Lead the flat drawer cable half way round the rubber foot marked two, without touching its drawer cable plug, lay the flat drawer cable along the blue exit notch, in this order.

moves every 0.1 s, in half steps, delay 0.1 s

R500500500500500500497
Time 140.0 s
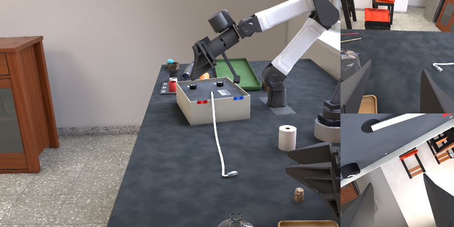C520 R514589580414549483503473404075 L551588419407524528531507595075

R506494491494504492500
R511484477487512476494
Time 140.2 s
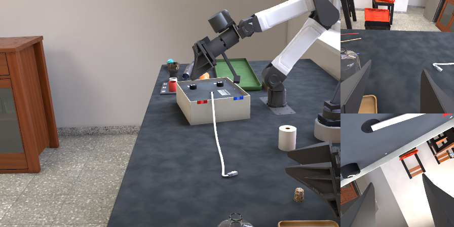C520 R514589580414549483503473404072 L551588419407524528531507595075

R523474456477524458500
R533462432471536441495
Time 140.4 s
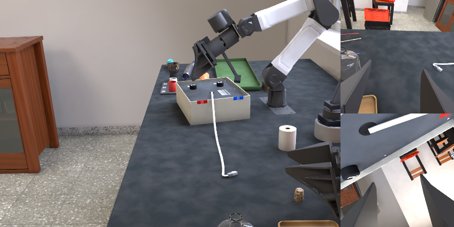C520 R515588578416552483501471404066 L551588419407524528531507595075

R548466416470552430500
R565484404477564420494
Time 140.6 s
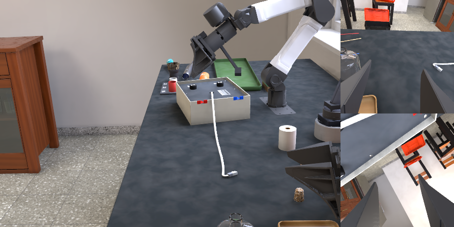C520 R514583572421558482495464407061 L551588419407524528531507595075

R577506400490574418500
R585520404504582424493
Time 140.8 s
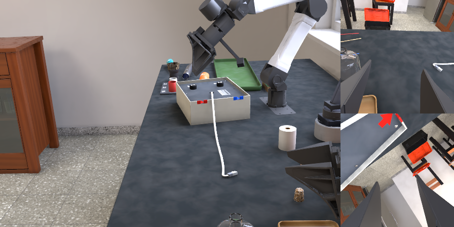C520 R517580562430569482482458411055 L551588419407524528531507595075

R585532412522588437500
R582538421535592456493
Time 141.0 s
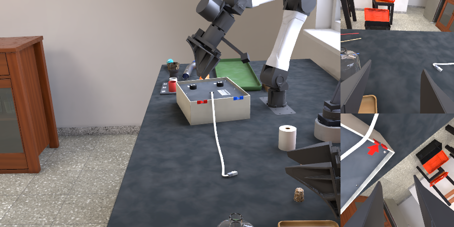C520 R521581550442581488464462415048 L551588419407524528531507595075

R570550431546592478500
R556560445557588502495
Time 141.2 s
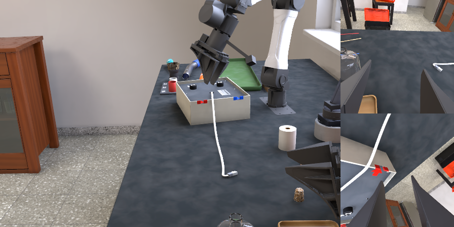C520 R527584540452588501448472419041 L551588419407524528531507595075

R535566470557578524500
R513562496552562542500
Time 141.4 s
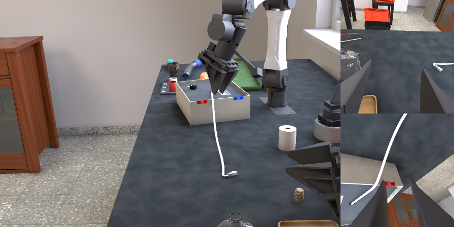C520 R532590533457588519435484426036 L551588419407524528531507595075

R496544516539546546500
hold
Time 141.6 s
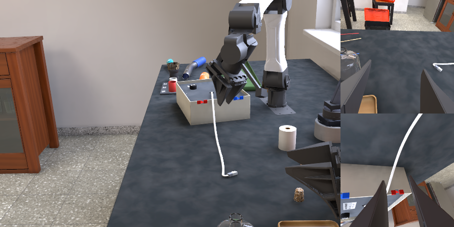C520 R535597531455582535427489433036 L551588419407524528531507595075

hold
R485498519
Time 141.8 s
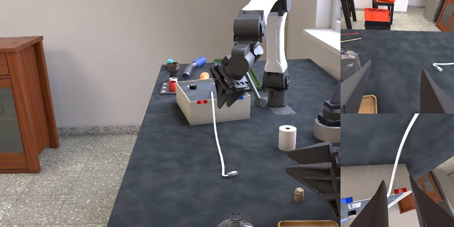C520 R534598531450577541424484438036 L551588419407524528531507595075

hold
R490510521
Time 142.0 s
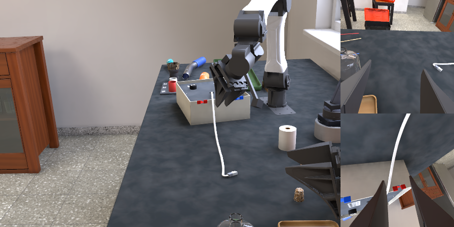C520 R533597532449575542423482438036 L551588419407524528531507595075

R485522533
R480536544
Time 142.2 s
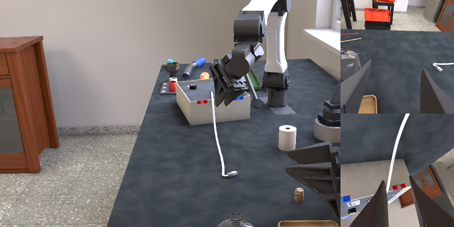C520 R533597532448574543423483438036 L551588419407524528531507595075

R470544551502506507500
R463542545
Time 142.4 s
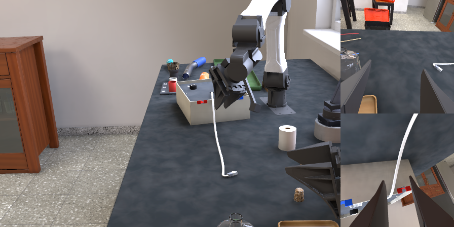C520 R533601536450573546422485440036 L551588419407524528531507595075

R461536532
R465528516
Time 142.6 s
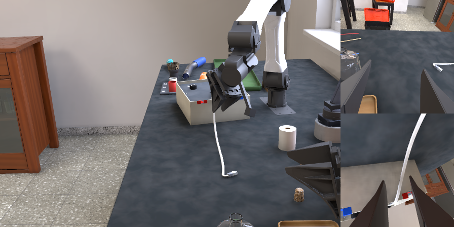C520 R531605541451573548420485441036 L551588419407524528531507595075

R472514506
hold
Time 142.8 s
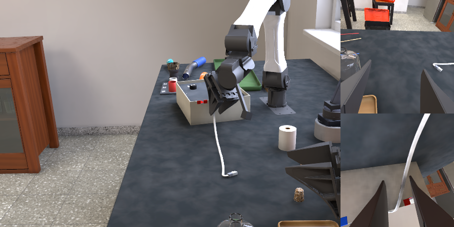C520 R529608543451573548420485442036 L551588419407524528531507595075

R484494496496496507495
R489492500
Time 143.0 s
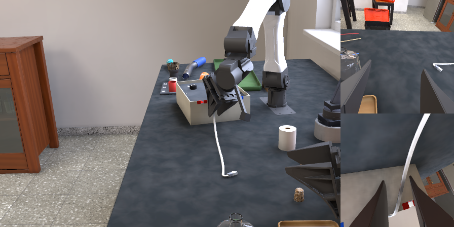C520 R528609542450573547421484441036 L551588419407524528531507595075

R492492503499498504495
hold
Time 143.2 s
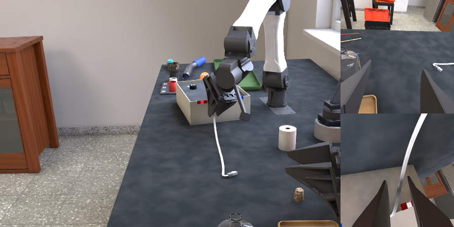C520 R528608542449573546421483441026 L551588419407524528531507595075

R493492507501500504495
hold
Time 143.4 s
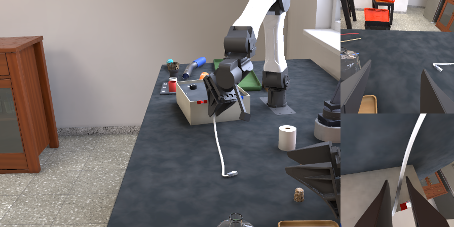C520 R528608542449573546421483441021 L551588419407524528531507595075

R494492506501500504495
hold
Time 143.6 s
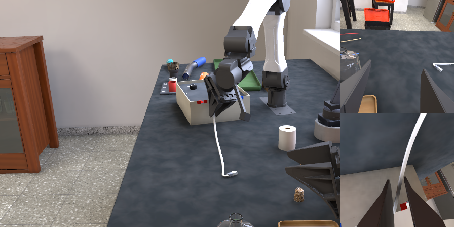C520 R528608542449573546421483441016 L551588419407524528531507595075

R494492506501500504495
hold
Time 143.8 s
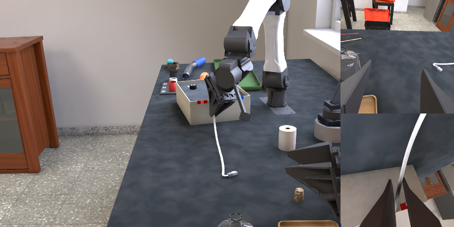C520 R528608542449573546421483441011 L551588419407524528531507595075

R494492506501500504497
hold
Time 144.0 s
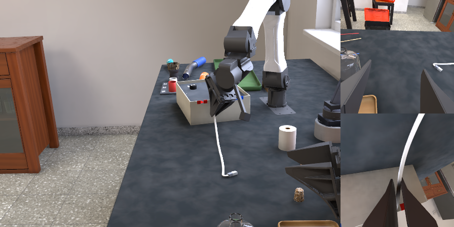C520 R528608542449573546421483441006 L551588419407524528531507595075

R494492506501500504497
hold
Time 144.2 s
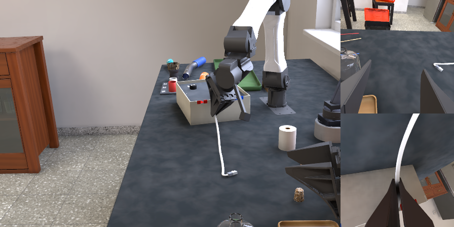C520 R528608542449573546421483441001 L551588419407524528531507595075

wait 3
R493484504
R492470506
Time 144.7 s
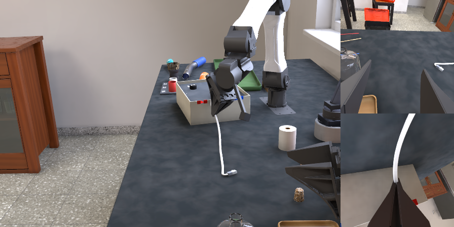C520 R528608542449573546421483441001 L551588419407524528531507595075

R492452506
R490432507
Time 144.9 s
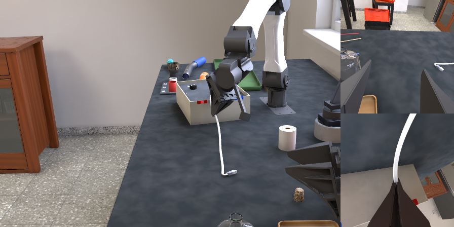C520 R528608542450573547421483441001 L551588419407524528531507595075

R490418507
R490416513
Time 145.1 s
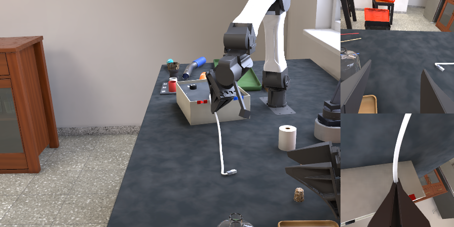C520 R527605542449573546421483441001 L551588419407524528531507595075

R495432517
hold
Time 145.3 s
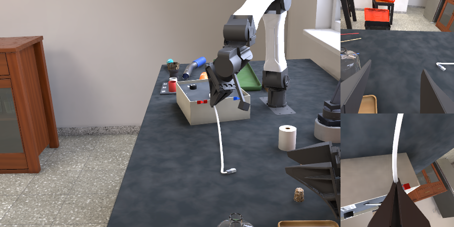C520 R527599542449573546421481441001 L551588419407524528531507595075

hold
hold
